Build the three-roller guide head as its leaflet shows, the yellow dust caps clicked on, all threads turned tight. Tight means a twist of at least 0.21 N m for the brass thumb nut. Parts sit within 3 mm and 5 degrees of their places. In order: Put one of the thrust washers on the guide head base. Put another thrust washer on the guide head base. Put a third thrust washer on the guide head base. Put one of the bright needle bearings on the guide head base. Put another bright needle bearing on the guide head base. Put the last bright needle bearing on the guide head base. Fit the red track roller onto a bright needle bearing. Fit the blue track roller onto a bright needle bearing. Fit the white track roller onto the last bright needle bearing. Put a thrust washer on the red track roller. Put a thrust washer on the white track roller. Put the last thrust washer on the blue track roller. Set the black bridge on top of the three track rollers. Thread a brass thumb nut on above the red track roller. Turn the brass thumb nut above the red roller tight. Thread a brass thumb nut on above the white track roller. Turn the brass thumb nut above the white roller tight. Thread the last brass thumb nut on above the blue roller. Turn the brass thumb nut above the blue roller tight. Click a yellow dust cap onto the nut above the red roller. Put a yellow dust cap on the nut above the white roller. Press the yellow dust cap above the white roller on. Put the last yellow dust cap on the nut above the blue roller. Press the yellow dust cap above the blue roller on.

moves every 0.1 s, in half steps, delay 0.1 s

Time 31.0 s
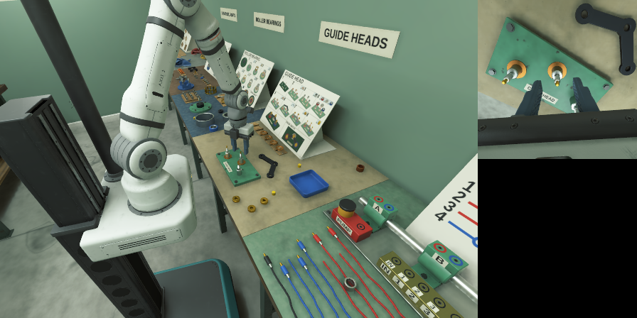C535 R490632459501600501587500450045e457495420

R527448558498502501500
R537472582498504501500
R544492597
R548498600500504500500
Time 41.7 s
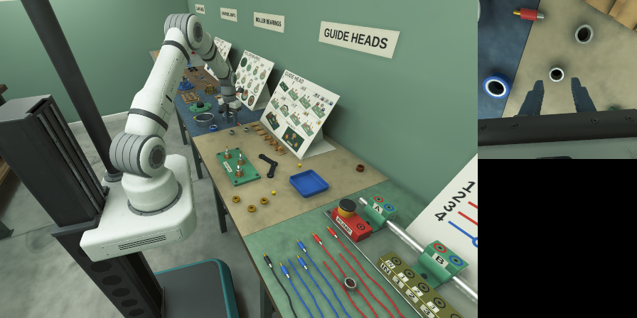C535 R476642526500600499581499441040e452524459

hold
hold
hold
R500510500
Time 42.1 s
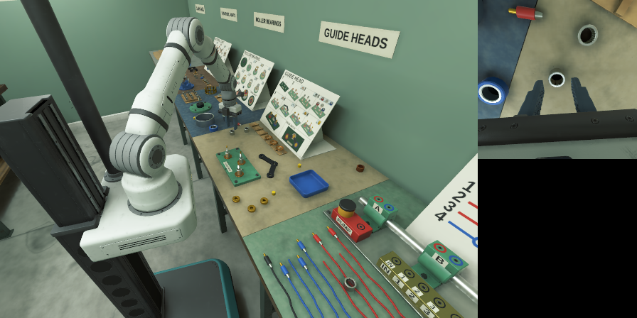C535 R476644526500600500581500441040e452525460

R497522499
R497528499
R500528500
R500524500
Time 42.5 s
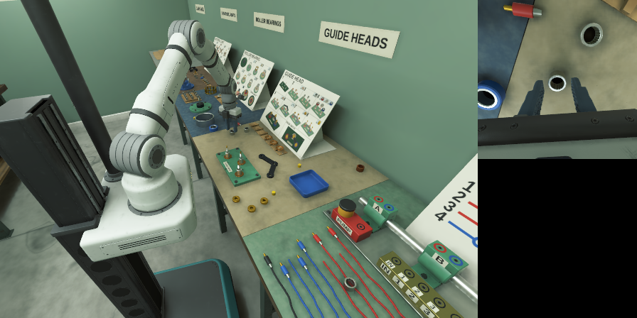C535 R476650526500600500581500441040e453528462

R500522500
R500512500
R500504500
hold
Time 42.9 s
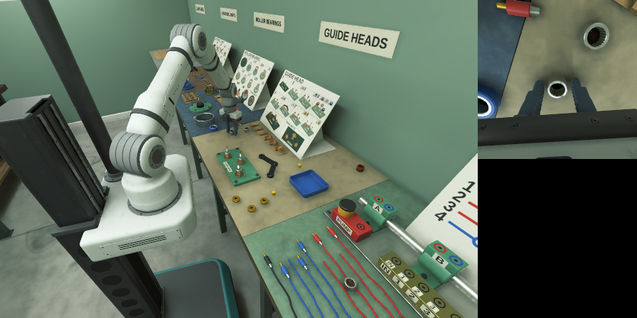C535 R476653526500600500581500441040e453529463

R500500500500500500476
hold
hold
hold
hold
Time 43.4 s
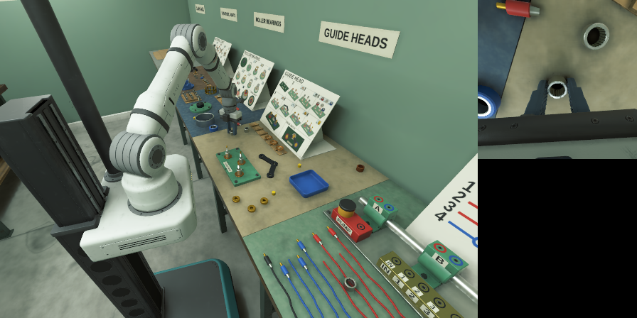C535 R476653526500600500581500441027e453530463

hold
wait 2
R500474500
R500448500
R500424500
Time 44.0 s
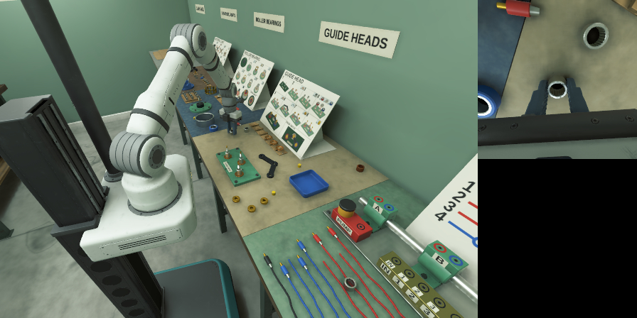C535 R476649526500600500581500441027e453526461

R499414496
R499412485
R499418466
R499438437
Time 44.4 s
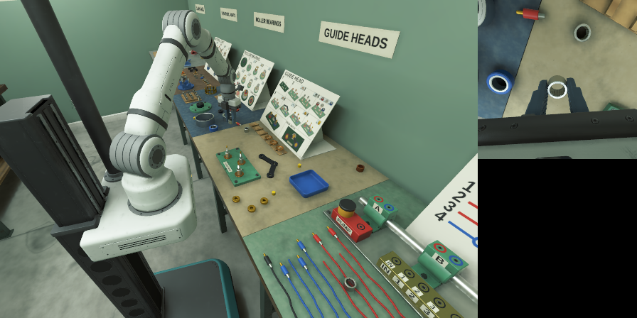C535 R476632524500600500581500441027e450515452

R497458412500498500500
R499478399
R497492393
R497500393
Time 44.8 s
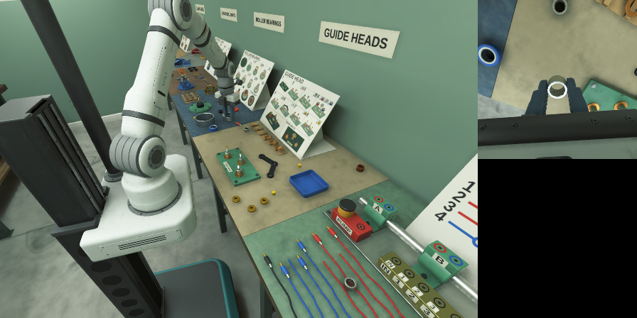C535 R476624505500600501581500442027e448503438

R497500393
R496502391
R497508395
R497526412499498503500
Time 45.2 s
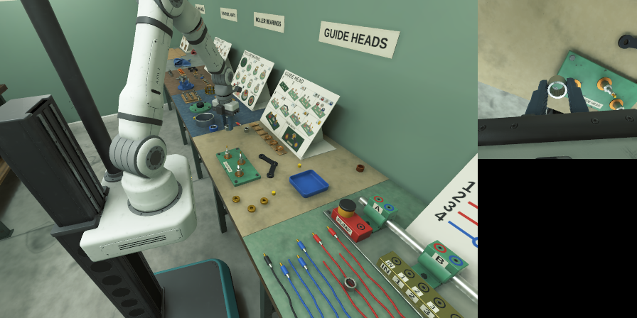C535 R475624482500600500581500441027e447495426

R498546433
R499558462
R500558487
R499550498
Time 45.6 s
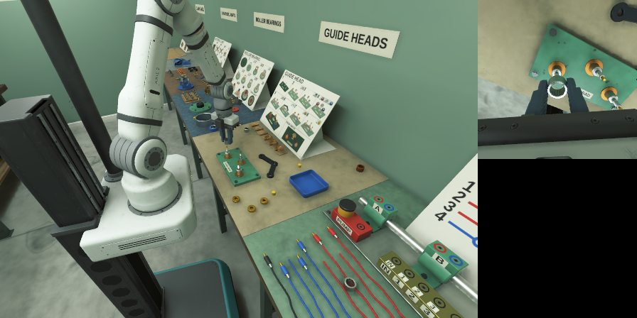C535 R475635470499600500582501442027e451497428

R498540501
R500522500
hold
hold
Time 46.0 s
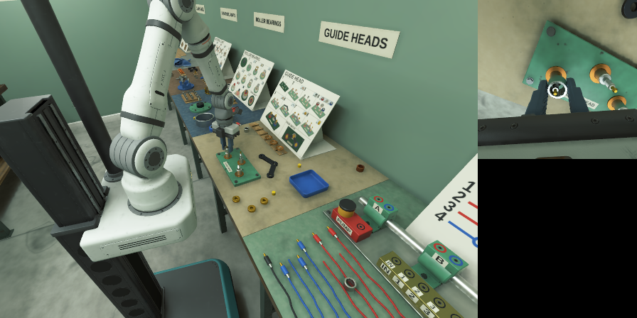C535 R475642470500600500582500442027e454500432

hold
R496506501
R494512502
R494520500
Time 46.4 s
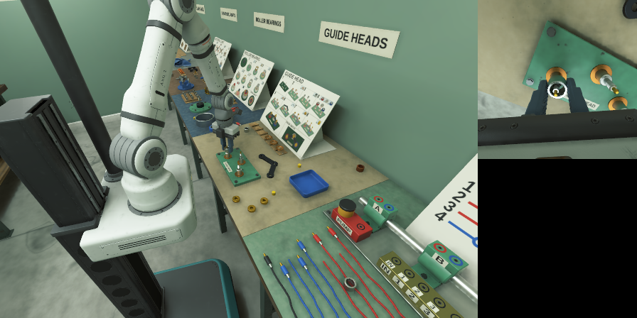C535 R474643470499600500582500442027e454501433

R498524501
R500524500
R500522500
R500514500
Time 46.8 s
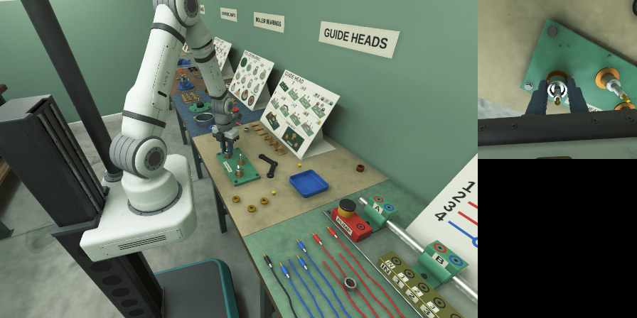C535 R474648470499600500582500442027e456504437

hold
hold
hold
hold
R500498500500500500510
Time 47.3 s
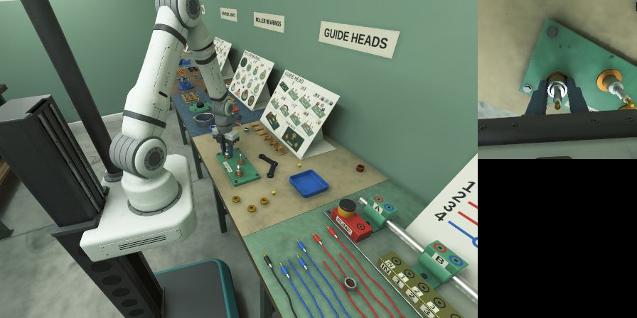C535 R474649470500600500582500442027e456505438

hold
hold
hold
R500486500
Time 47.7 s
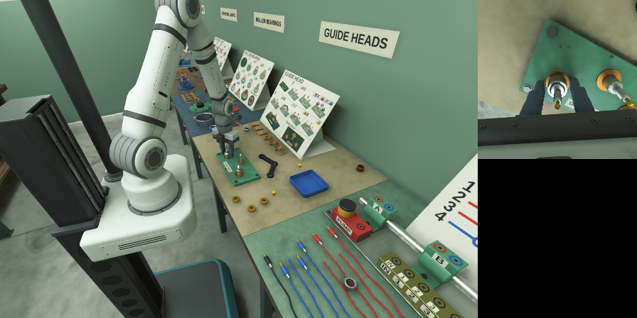C535 R474649470500600500582500442037e456505437

R500462500
R499436498
R500418500
R505416513500500500503
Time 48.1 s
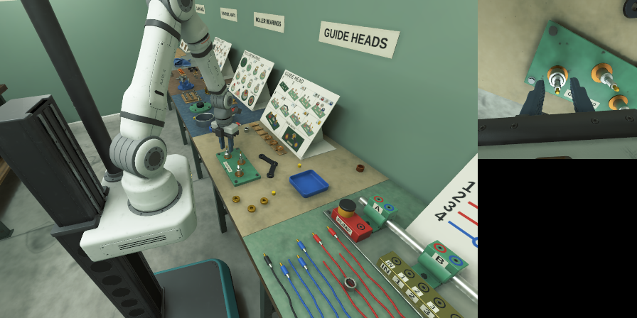C535 R474636470500600500582500442037e451497429

R513426536
R524446564
R533470588500502500500
R536490602
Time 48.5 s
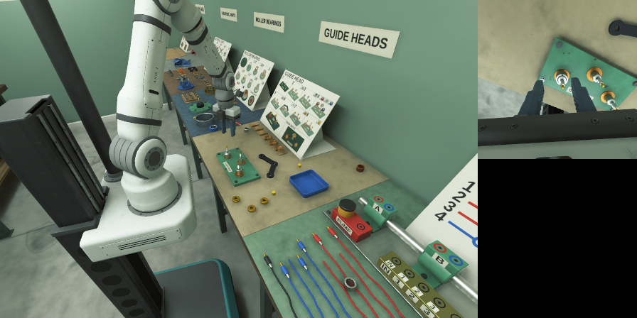C535 R479624482500600500581500442040e449496427

R537500606
R539500605
R539500605
R537502606
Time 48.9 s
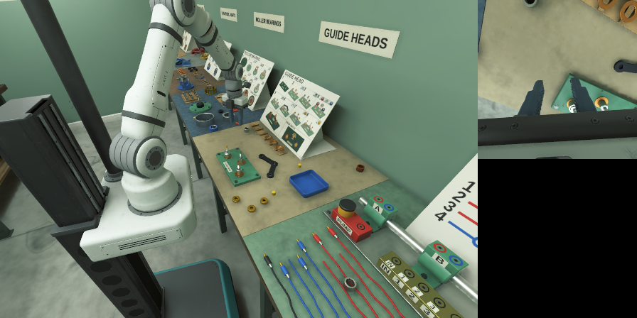C535 R487624505499600500581500441040e454506440

R537506606
R535518600
R533536588499502498500
R525556565
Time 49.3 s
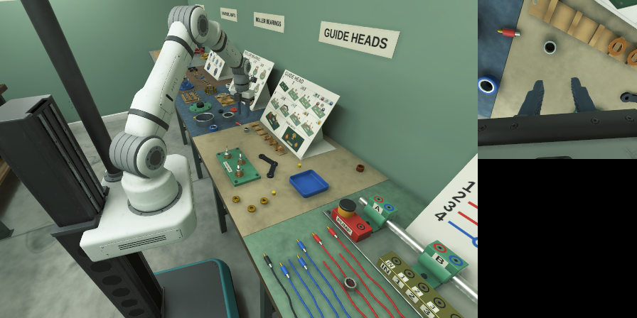C535 R494628526500600499581500441040e459522454

R513570538502500499500
R505570515
R501560504
R500540500
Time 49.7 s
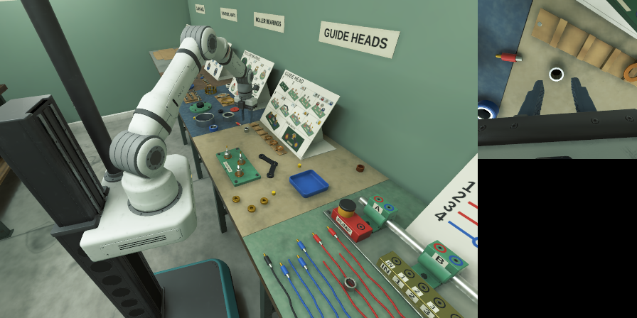C535 R496642531500600500581500441040e462533461

R500518500
hold
hold
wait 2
R497510499
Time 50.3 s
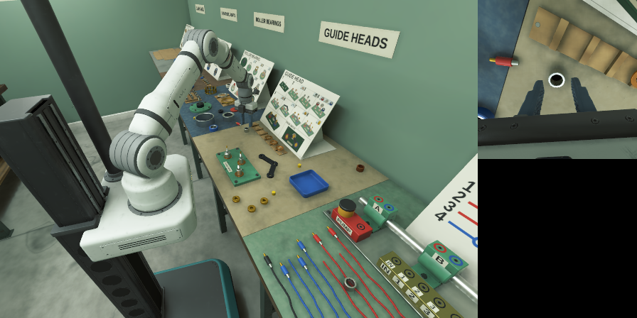C535 R496644531500600500581500441040e462534461

R496522499
R496528499
R498526501
R500526500
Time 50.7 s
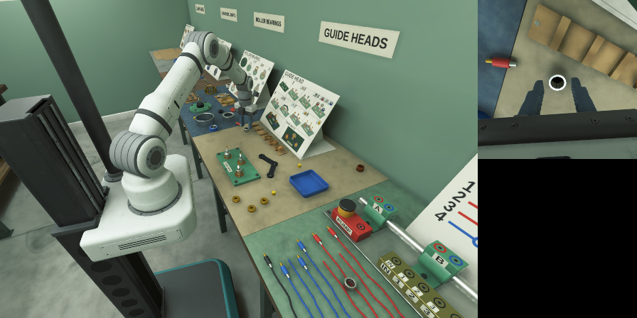C535 R495649531500600500581500441040e463536463

R500522500
R500512500
hold
hold
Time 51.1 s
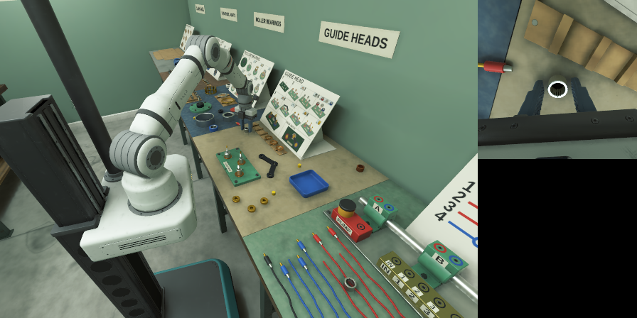C535 R495653531500600500581500441040e463538464

R500500500500500500476
hold
hold
hold
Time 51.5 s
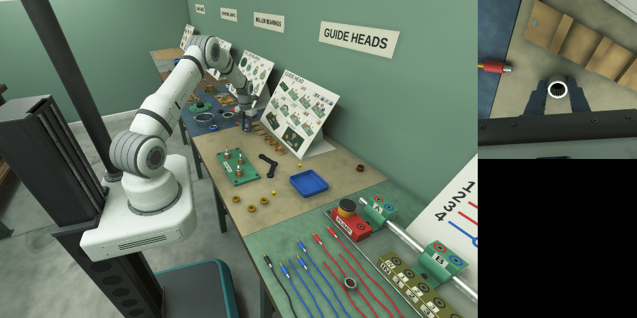C535 R495653531500600500581500441027e463538464

hold
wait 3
R500474500
R500444500
R500420500500502500500
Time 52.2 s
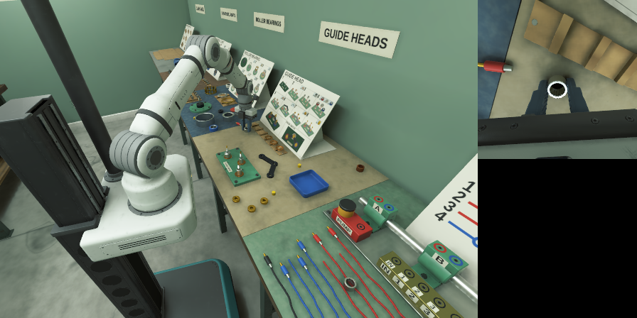C535 R495649531500600500581500441027e463535462

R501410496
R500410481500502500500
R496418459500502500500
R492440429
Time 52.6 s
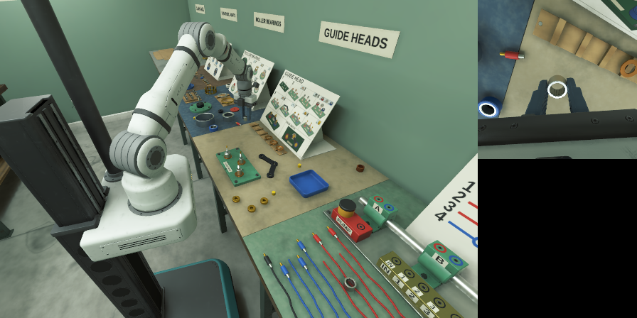C535 R495631529500600500580500440027e460522455

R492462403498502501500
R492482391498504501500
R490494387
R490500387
